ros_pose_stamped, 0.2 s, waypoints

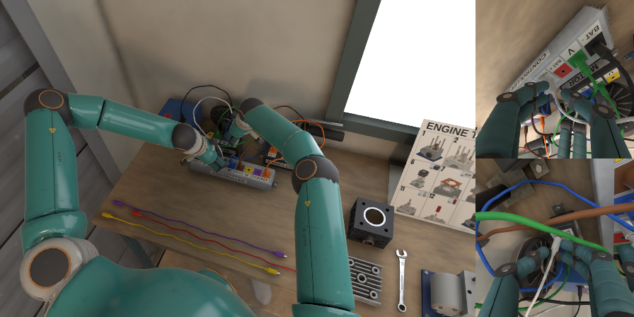R 680 130 891, 35 35 -87, -90 38 -21, 17, tips 0 -18 146, 12 16 147, -12 16 147. L 574 147 879, 48 -20 -86, 68 69 22, 18, tips 0 18 146, 12 -16 147, -12 -17 146. Base. Camera 5 -138 1685, 57 22 -79, 34 -94 -2
right_pose: {position: {x: 0.6796, y: 0.1298, z: 0.8914}, orientation: {x: -0.557, y: 0.791, z: 0.042, w: 0.251}}
right_gripper: {position: 0.0170}
right_thumb: {thumb_x: 0.0000, thumb_y: -0.0178, thumb_z: 0.1455}
right_index: {index_x: 0.0115, index_y: 0.0162, index_z: 0.1467}
right_middle: {middle_x: -0.0115, middle_y: 0.0164, middle_z: 0.1467}
left_pose: {position: {x: 0.5738, y: 0.1472, z: 0.8792}, orientation: {x: 0.391, y: 0.881, z: 0.008, w: 0.268}}
left_gripper: {position: 0.0175}
left_thumb: {thumb_x: 0.0000, thumb_y: 0.0179, thumb_z: 0.1458}
left_index: {index_x: 0.0115, index_y: -0.0164, index_z: 0.1467}
left_middle: {middle_x: -0.0115, middle_y: -0.0170, middle_z: 0.1462}
base: {forward: 0.0000, left: 0.0000, turn_left: 0.000}

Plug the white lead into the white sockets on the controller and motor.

right_pose: {position: {x: 0.6807, y: 0.1280, z: 0.8899}, orientation: {x: -0.557, y: 0.791, z: 0.042, w: 0.251}}
right_gripper: {position: 0.0080}
right_thumb: {thumb_x: 0.0000, thumb_y: -0.0128, thumb_z: 0.1455}
right_index: {index_x: 0.0115, index_y: 0.0112, index_z: 0.1467}
right_middle: {middle_x: -0.0115, middle_y: 0.0114, middle_z: 0.1467}
left_pose: {position: {x: 0.5743, y: 0.1475, z: 0.8790}, orientation: {x: 0.390, y: 0.882, z: 0.006, w: 0.266}}
left_gripper: {position: 0.0081}
left_thumb: {thumb_x: 0.0000, thumb_y: 0.0119, thumb_z: 0.1458}
left_index: {index_x: 0.0115, index_y: -0.0114, index_z: 0.1467}
left_middle: {middle_x: -0.0115, middle_y: -0.0130, middle_z: 0.1472}
base: {forward: -0.0001, left: 0.0000, turn_left: 0.000}
